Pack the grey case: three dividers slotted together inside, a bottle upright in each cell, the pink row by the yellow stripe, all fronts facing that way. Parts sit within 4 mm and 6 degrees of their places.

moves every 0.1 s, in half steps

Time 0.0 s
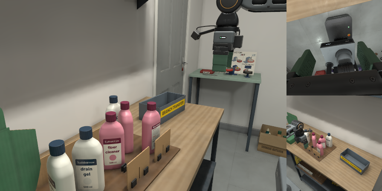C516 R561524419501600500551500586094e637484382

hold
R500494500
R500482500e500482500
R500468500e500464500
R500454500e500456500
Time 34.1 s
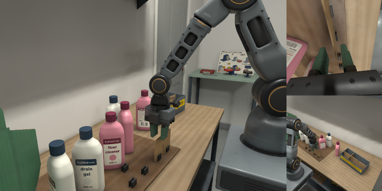C516 R513588424500600499584499446030e563470412

R500536500
R500530500
R500518500
R500506500
hold
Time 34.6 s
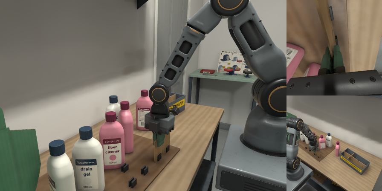C516 R513595424500600499584499446003e558473414

hold
hold
R500478500
R500452503
R502420506500498500500
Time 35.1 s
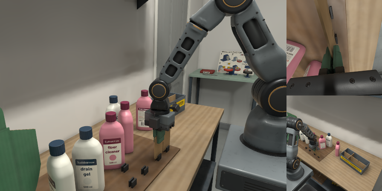C516 R513590424500600499584499446002e561471413

R503400515500494500500
R508396538502482499500
R514408567502470499500
R520438595500460500500
R524464614500452500500
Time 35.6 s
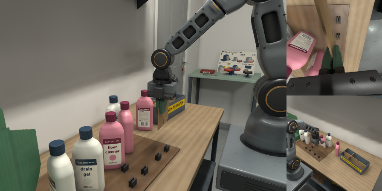C516 R516566437500600500593500464002e578464412

R527484624502446499500
R525494625502444499500
R526498627502444499500
R528500626502446499500
R528498626502446499500
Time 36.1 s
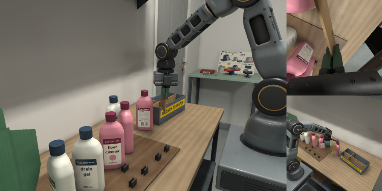C516 R522563470500600499599500512002e576467423

R526498627502444499500
R526498627502444499500
R528500626500446500500
R528500626500448500500
R527502624502450499500
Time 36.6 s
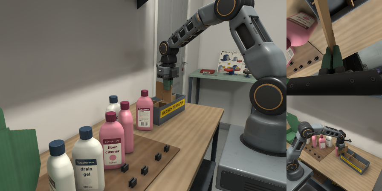C516 R529563500500600499584501554002e573475441

R528506619502458499500
R531510609503468500500
R532514601501476502500
R531518594500484500500
R531522589502490499500
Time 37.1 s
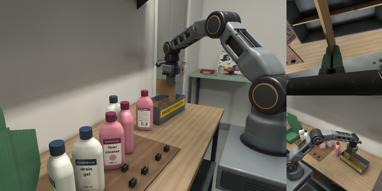C516 R537565531501600499562501578002e572490459

R529522583
R524518567
R519514546
R509508523
hold
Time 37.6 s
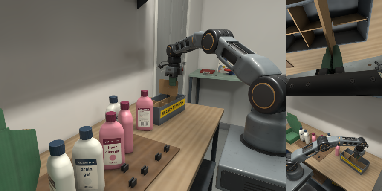C516 R543569546501600499561500579002e573504469

R498500501
hold
R500500500
hold
R502506499
R500514497
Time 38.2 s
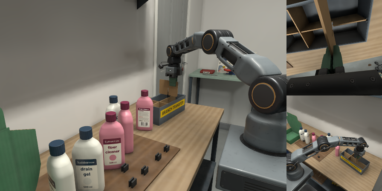C516 R543570546501600500561500579002e573504469

R500524497
R500528497
R500532500
R500532500
R500540500
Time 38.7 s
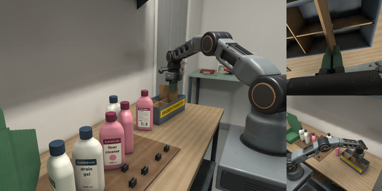C516 R543578546501600500561500579002e573506470

R500548500
R500556500
R500556500
R500550500
R500544500
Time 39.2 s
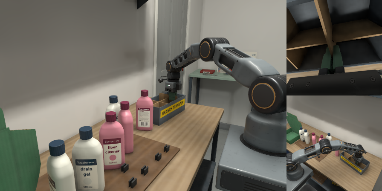C516 R543592546501600499561500579002e572511472

R500534500
R500522500
R500510500
hold
hold
R500502500498500501518
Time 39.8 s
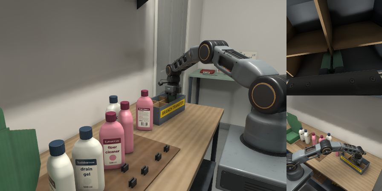C516 R543596546501600500561500579002e571514473

hold
hold
hold
R500500500
hold
